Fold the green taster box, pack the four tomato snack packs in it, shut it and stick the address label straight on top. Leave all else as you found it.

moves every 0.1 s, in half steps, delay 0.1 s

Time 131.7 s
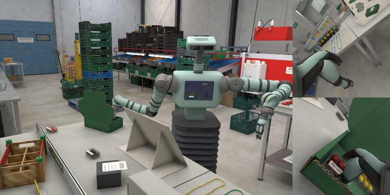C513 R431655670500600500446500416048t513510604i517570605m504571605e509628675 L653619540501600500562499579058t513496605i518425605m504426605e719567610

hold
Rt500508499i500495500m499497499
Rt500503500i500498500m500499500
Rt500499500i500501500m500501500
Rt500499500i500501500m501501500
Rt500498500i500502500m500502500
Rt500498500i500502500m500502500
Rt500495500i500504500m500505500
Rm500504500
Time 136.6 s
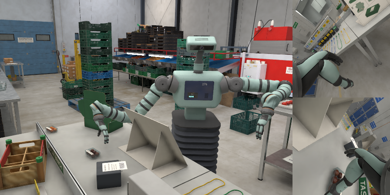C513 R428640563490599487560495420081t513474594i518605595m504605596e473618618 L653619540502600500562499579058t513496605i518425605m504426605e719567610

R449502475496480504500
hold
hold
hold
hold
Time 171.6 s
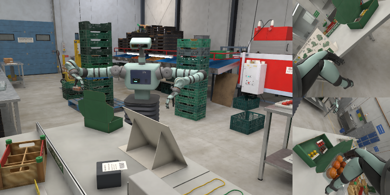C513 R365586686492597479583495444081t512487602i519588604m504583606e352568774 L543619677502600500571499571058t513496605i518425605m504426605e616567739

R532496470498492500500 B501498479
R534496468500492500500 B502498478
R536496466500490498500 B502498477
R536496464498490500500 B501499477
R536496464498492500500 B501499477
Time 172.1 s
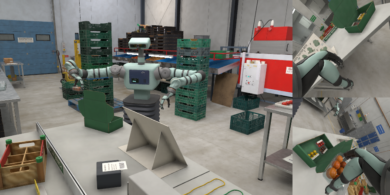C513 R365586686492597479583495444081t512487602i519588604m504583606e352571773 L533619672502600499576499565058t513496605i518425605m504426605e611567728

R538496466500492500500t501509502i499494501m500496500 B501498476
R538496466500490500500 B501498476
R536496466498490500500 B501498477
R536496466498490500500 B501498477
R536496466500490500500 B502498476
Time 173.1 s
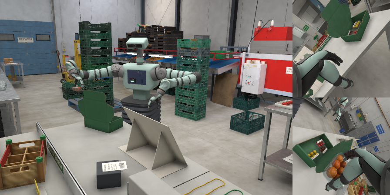C513 R365586686492597479583495444081t514491603i518588604m503583606e354573772 L510619665501600499587499550058t513496605i518425605m504426605e597566706

R529496471498492500500 B501499481
R529496471498492500500 B501498481
R527496475500492500500 B501498483
R523498479500494500500 B501499484
R521496479498496500500 B501499485
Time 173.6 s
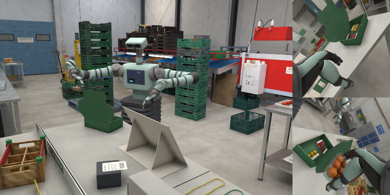C513 R365586686492597479583494444081t513491603i518587604m503583606e356573772 L501619664501600499590499544058t513496605i518425605m504426605e590566698

R521496481498496500500 B501499486
R521496483500494500500 B501499488
R517496485 B500499490
R515498489500496500500 B500499491
R512496493 B500500492
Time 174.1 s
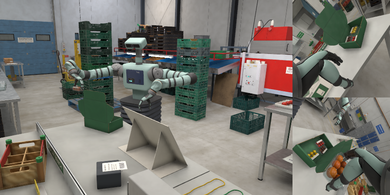C513 R365586686492597479583494444081t513491603i518587604m503583606e357573772 L495619663501600499592499539058t513496605i518425605m504426605e586566693

R508496494498498500500 B500500494
R506496496 B501500496
R504496498
R502498500
hold
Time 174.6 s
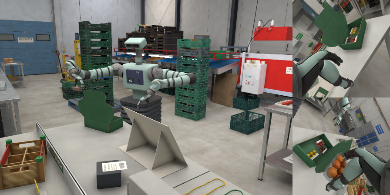C513 R365586686492597478583494444081t513491603i518587604m503583606e358573772 L493619662501600499592499538058t513496605i518425605m504426605e584566692

hold
R508498508
R535504528498498502500
R564510547
R579518552498498502500
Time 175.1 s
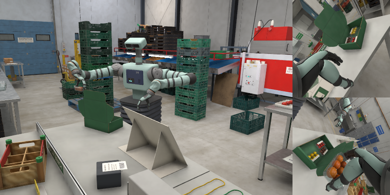C513 R372587691491597477583494444081t513491603i518587604m503583606e356576778 L493619662501600499592499538058t513496605i518425605m504426605e585566692

R584526544498496502500
R583538524
R580548502
R575556486
R569562477
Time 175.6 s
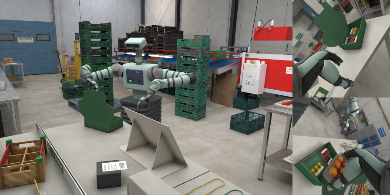C513 R394600695490597476584495446081t513491603i518587604m503583606e357585780 L493619663501600499592499538058t513496605i518425605m504426605e584567692

R565564475
R559568477e535556472
R547576480
R535582488498500500500
R522588493
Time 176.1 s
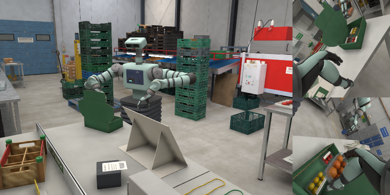C513 R409621689490597476584495446081t513491603i518587604m503583606e366600775 L493619662501600499592499538058t513496605i518425605m504426605e584566692

R512584499
R506552502
hold
R500498504
hold
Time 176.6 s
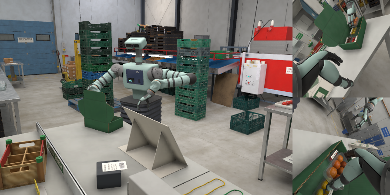C513 R411633688491596475584495446081t513491603i518587604m503583606e370607776 L493619662501600499592499538058t513496605i518425605m504426605e584566692

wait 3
R498498504
hold
hold
R500496502
hold
R500516502
R500550502
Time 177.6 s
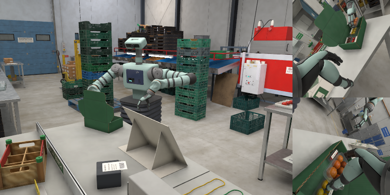C513 R411634688491596475584495446081t513491603i518587604m503583606e370607777 L493619662501600499592499538058t513496605i518425605m504426605e584566692

R498572502
R498578502500498502500e529542512
R500568500
R498546498
R496524500
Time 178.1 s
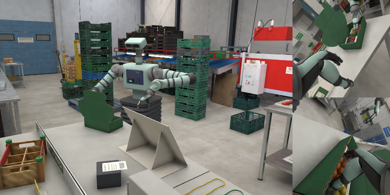C513 R410653688490597476585495447081t513491603i518587604m503583606e377616779 L493619662501600499592499538058t513496605i518425605m504426605e584566692

R498508502
hold
R500498502
hold
Rt500503501i500497501m500497500
Rt500501500i500500501m500500501
Rt500499500i500501500m500501500
Rt500499500i500501500m500502500
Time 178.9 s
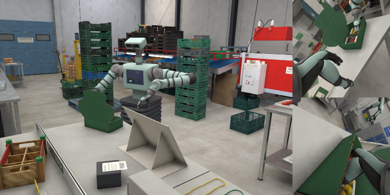C513 R410655688490596476585495447081t513490603i518590604m503584606e377617779 L493619662501600499592499538058t513496605i518425605m504426605e584567692

Rt500498500i500499501m500502500
Rt500499500i500499500m500503500
Rt500498499i500503498m500507498
Rt500501500i500501499m500505498
R500482502t501503501
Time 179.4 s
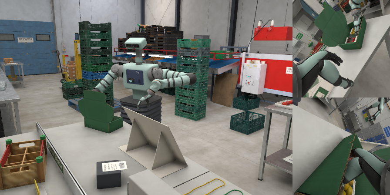C513 R410655688490596476585495447081t512483601i518594602m503590605e377617779 L493619662501600499592499538058t513496605i518425605m504426605e584567692

R502452502t501504501i500498501m500502499
R500434502t500503501m500501500
R500434502
R500436502
R500436504
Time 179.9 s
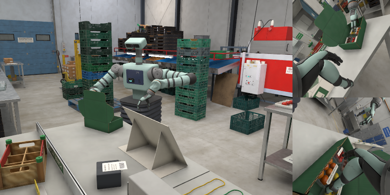C513 R410640688490596475584495447081t513488602i518592603m503592604e372610777 L493619662501600499592499538058t513496605i518425605m504426605e584566692

R500450502
R498476502
hold
hold
R504474504500516496500t500502501i500497501m500498501 L474502499506488508500t500503500i500497500m500496500
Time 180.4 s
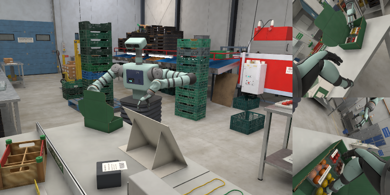C513 R410634688490596476584495447081t512487602i518592603m503592604e370607776 L493619662501600499592499538058t513496605i518425605m504426605e584566692

R508450504500532492500t500505501 L448506495513474515500t500509500i500491500m500491500
R506444502500534492500t500502501i500498501e494488496 L440508495515470519500t500514499i500489500m500486500
R504444502500534492500t500506502i500497501m500497500e494488492 L440508495513470521500i500491500m500488500
R506442502500536492500t500513503i500492502m500495500e493482490 L442508495511472521500i500493499
R506440502500536492500t500499500i500500501m501500500e493476486 L442510497509472520500
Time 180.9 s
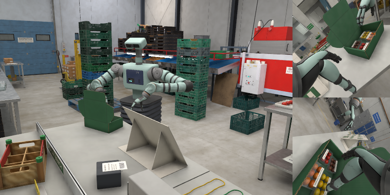C513 R412620688490597480562490422081t513494604i517587604m503588605e368602774 L477622660483598510578508562081t513509604i518413605m504411605e576583686

R504440502498534492500t500498499i500501500m500499500e495474482 L442508497507470522500
R502440500498534494500t500492498i500505499m500503500e495474480 L440510497507470522500
R500440498498536492500 L440510497507470522500
R500438494498536492500 L442508497505470524500
R498438492496534494500 L442510497503470524500
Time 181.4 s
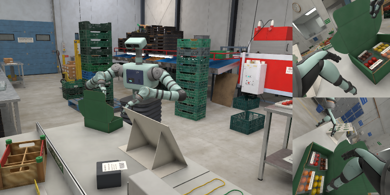C513 R412603687490598482532486406081t512490603i518590604m503590605e366594768 L460625658459591508555517582081t512510603i518411604m504410605e563603686

R497438490496534494500 L442510499501470524500
R495438488496534492500 L442510499499472524500
R491438482494534494500 L448510499497474522500
R485442475494536494500 L468506500497482514500
R482448469494536494500
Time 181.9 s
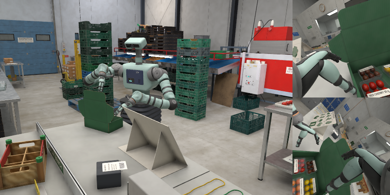C513 R410587681490598482498481402081t512489603i518590604m503590605e367581759 L445628657442581496530526592081t512510603i518411604m504410605e548621694

R478454461494534496500
R472460453494534496500
R469470448494536496500
R467480444492536498500e530488463
R465488442492534498500
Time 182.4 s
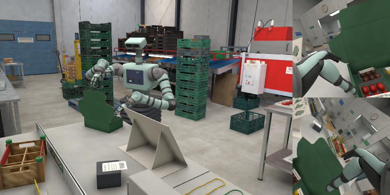C513 R402578667488597480464477409081t512489603i518590604m503590605e373573750 L445628657442581496529526592081t512510603i518411604m504410605e548621695

R465498442492532498500
R470528452494524500500
R480564469496512502500
R489588485
R494590498
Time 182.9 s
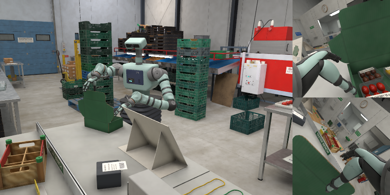C513 R395590655486597479448475418081t512489603i518590604m503590605e379577746 L445628656442581496529526592081t512510603i518411604m504410605e548621695

R498556504498500500500
R500518504
hold
hold
hold
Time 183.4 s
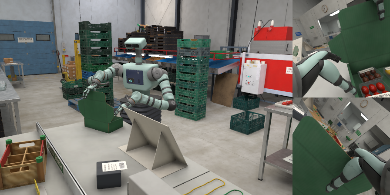C513 R395598655486597478448474418081t512489603i518590604m503590605e378582747 L445628657442581496529526592081t512510603i518411604m504410605e548621695

hold
L496498502
hold
hold
hold
R496514498490500507500 L500520504
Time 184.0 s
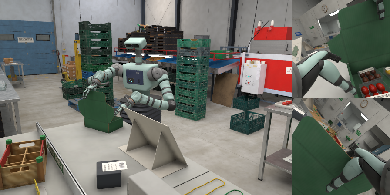C513 R395598655486597478448474418081t512489603i518590604m503590605e378582747 L445628656442581496529526592081t512510603i518411604m504410605e547621695

R494530494477500515500 L500540504
R498520500471500519500 L500534502
R503502510471500519500e489522521 L500520502
R509506518471500519500e489524523
R513512523473500519500
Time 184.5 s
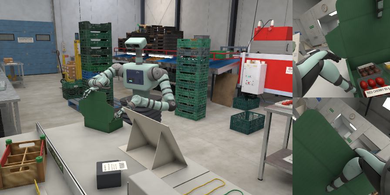C513 R395600656471585455455447429081t512489603i518590604m503590605e376588752 L445635657441581496529526592081t514509604i518411604m504410605e548623697

R517524529477500515500 L496506500
R518538533483500511500 Lt498502499
R516554531488500509500 Lt497503499
R511560521490500509500
R505550512486500509500e503528518 Lt496504498
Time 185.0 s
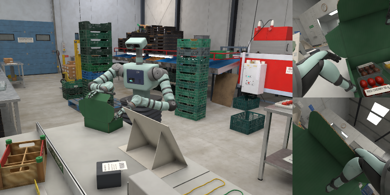C513 R401607664464574443461433437081t512489603i518590604m503590605e376599759 L445635657442581497529525592081t515509604i518411604m504410605e548623697

R502542508481502513500e503520512 Lt496503498
R494530498475502517500
R491524488473500517500i500497501 Lt495502499
R491518490483498511500i500494503
Ri500491504
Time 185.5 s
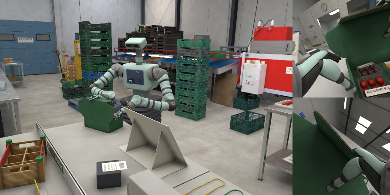C513 R400613662456556430470417453081t512489603i518597601m503590605e377603761 L445635657442581496529525592081t514510603i518411604m504410605e548623697

Ri500488505 Lt494503498
R496508498502502500500i500486505 Lt492503498
Ri500485506 Lt492503497
Ri501484506 Lt493504497
R496506500i500484505 Lt493504497
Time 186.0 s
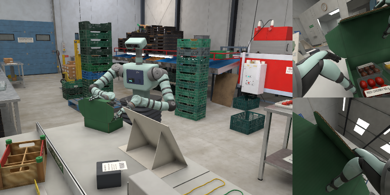C513 R400613662455555430470417453081t512489603i518595602m503590605e377603761 L445635657442581496529525592081t512510603i518411604m504410605e548623697

R500494504i500483506 Lt495504498
R503482510504500498500i500483505 Lt495504498
R507472514i500486504 Lt499504498
R509468522502500498500i500491502e492494504 L500496502t496503498
R517466551502500498500i500501500e489504519 L504462496502500504500
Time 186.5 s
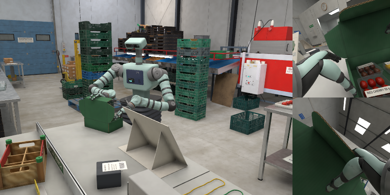C513 R401607665456557431469418451081t513490603i518578607m503590605e376602762 L445636656442581497529525592081t512512602i518411604m504410605e548623697

R522466579500500494500i500509498e488518537 L511426489509498510500t500502499
R502466582499500484500i500512497e479516551 L517422481517498517500t500498502
R474468571499498472500i500511496e467506558 L521438473521498521500t502497502
R457472554502496466500e461494560 L522446469525498521500
R450476544502496464500i500503499e461484560 L522448467527498521500t503498501
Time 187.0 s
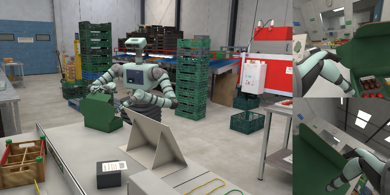C513 R399599684470566431455426449081t513490603i518587605m503590605e368604776 L449618650430571509525513596081t511511603i518411604m504410605e553615690

R448476539500496466500e463478562 L522448465527496521500
R450474540500496466500e465474564 L522454469523496521500
R450474540500496466500e467468564 L515470485513498513500
R450476540502498466500e469460566 L506488496
R450480538502498466500e472458569
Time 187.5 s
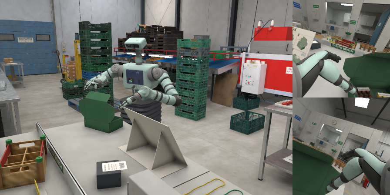C513 R385593694496573431435446446081t513490603i518589604m503590605e358596794 L453608644420557518522500598081t513510603i518411604m504410605e557610688

R452482536500496466500e478456571
R456490530500496466500 L500500502500500500500
R461500522502496466500
R469514510502496466500
R478528501500496466500
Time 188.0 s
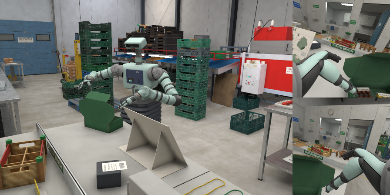C513 R374593700523570433423471443081t513490603i518590604m503590605e354587810 L453609644420558518522500598081t513510603i518411604m504410605e557610688

R484542493500496466500
R487550489500496466500
R491556486500496464500
R493554486502496468500
R496532492501498482500
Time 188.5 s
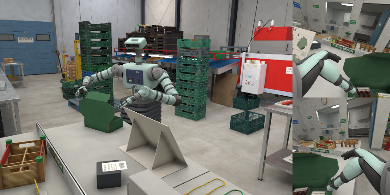C513 R371607697548559435421498439081t513490603i518590604m503590605e356592812 L453609644420558518522500598081t513510603i518411604m504410605e557610688

hold
R502498502
hold
hold
hold
R502498500
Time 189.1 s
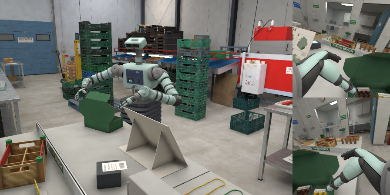C513 R371608697549558435421500439081t513490603i518590604m503590605e356593812 L453609644420558518522500598081t513510603i518411604m504410605e557610688

R504498500 L502498502
hold
hold
hold
R484504469 L477504475
R469510436 L453510448
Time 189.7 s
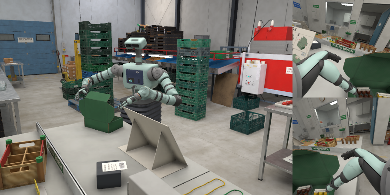C513 R371609695549558435421499439081t513490603i518590604m503590605e356594809 L453609643420558518522500598081t513510603i518411604m504410605e555610687

R478518423 L437518449
R498526422 L430524468
R525530435 L430530498
R547530448500502500500 L435532525498496500500
R544524460500514500500 L449524525498484500500
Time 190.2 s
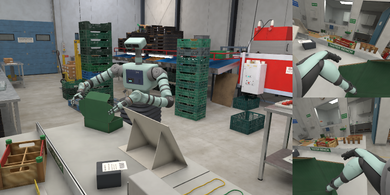C513 R371616675550558435421500439081t513490603i518590604m503590605e362602791 L434616635420558518522499598081t513510603i518411604m504410605e536614684

R529514471500530502500e544554456 L463514514500472500500
R516508491500536502500 L485508511500464500500
R512504509498536500500 L503504514500462500500
R521506515500534500500 L505506524500466500500
R531508518500530500500 L504508534498470500500
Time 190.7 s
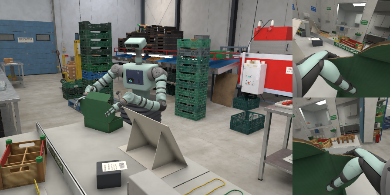C513 R376619672531557424407500463081t513490603i518590604m503590605e373615785 L430619638418558495494499600081t513510603i518411604m504410605e525625695

R541510514500524502500 L498510546498478500500
R550512511502516502500 L491512552500484500500
R554512505500512500500e543528486 L483514551500488500500e476522543
R554512499500510500500 L475514549500490500500e481512527
R555512489500510500500 L468512544500490500500e477504513
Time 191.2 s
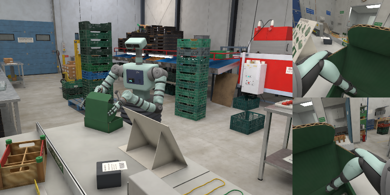C513 R387621677517557420402500480081t513490603i518590604m503590605e385624782 L428621650420557481477500597081t513510603i518411604m504410605e519631706

R551510483500510500500 L466510538500490500500e474498507
R535504486i500498501 L475504525e480498503
Ri501491504m500496501 L483502515i502509504m500504501e490498501
Ri502486506m501492502 Li502513506m500507502e494498500
R514502493i503483507m501491502 L487502511i503516507m500509502
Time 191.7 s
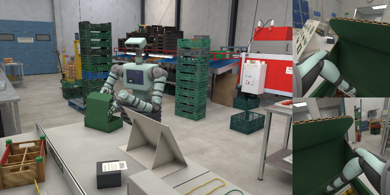C513 R394622675510557419401499487081t512489603i515600599m503596603e392627779 L425623655422557475469501595081t513510603i515400599m503404604e516632707

Ri503481508m501489503 Li503518508m500510502
R512502495i503480508m501488503 L490502509i503520508m500511502
R502502500i503478508m501487503 L500500502i503522508m500512502
R492500508i504476508m501487502 L510500493i503523508m501512502
R483498513i503478506m501489501 L519498489i503522507m501510502
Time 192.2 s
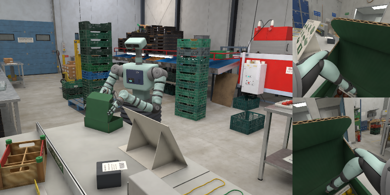C513 R392622676511557419401500487081t513489603i518589604m504588606e390627781 L426623654422557475470500595081t513510603i518410604m503412605e517632707

R481492523i502483504m500493501 L529492489m500507501e527498485
R487474553i500490502m499500500e482502539 L554474509m500498500e538504498
R490458582i499500500m499506499e483506555 L581458522i500499500m500494499e549510513
R466458584i499509498m499507499e473496563 L592458501i499488497m500493499e558502501
R438466571i499513497m500506499e457480564 L588466470500502498500i499486496e565488483
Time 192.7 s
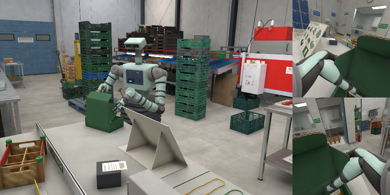C513 R385616691512557419401500485079t513490603i519577607m503587606e385627793 L443616654421557477472500596080t513510603i519422607m504412606e529633707

R442476541506490502500i499512497 L560476463500510494500e558476467
R461484516510478505500 L532484470501520490500i499493498
R476488501510472507500 L511488477499528488500
R486488495512468507500i500502499 L501488484497532488500
R492488494512466507500 L497488490497534488500
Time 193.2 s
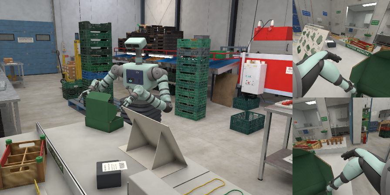C513 R375612696525565428406498465081t513490603i518588604m503590605e370616802 L451612647424564492492502600081t513510603i518412605m504411605e542625697

R492488492510466508500i500501500 L497488490497536486500
R490488492509466510500 L497488488495536486500
R490490492509464510500 L495490488495534488500
R491490490509464510500 L495490488495534488500
R491488490507466510500 L495490488493534488500
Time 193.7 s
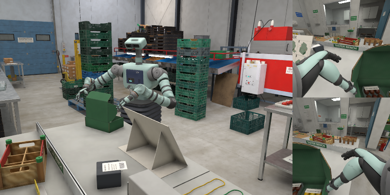C513 R373610693540574446424494435081t513490603i518589604m503590605e361603802 L450610644434574514526506596081t513510603i518411604m504411605e547613686

R492488492507466512500 L495490490493534490500
R492490492507466512500 L495488490491534490500
R492490492505466512500 L495488490491534490500
R492490492503466514500 L495490490490534492500
R493490490503466514500 L495490490488534491500
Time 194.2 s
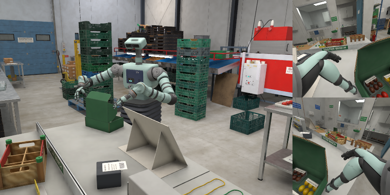C513 R371608691546582465450491414081t513490603i518589604m503590605e356594799 L448608641449582527557509582081t513510603i518411604m504411605e546603679

R495490490503466514500 L495490490488534491500
R494490492501466514500 L495490490488534493500
R494490492501466514500 L495490490486534495500
R494490492499466516500 L494490492486534495500
R494490492499466516500 L494490492486534495500
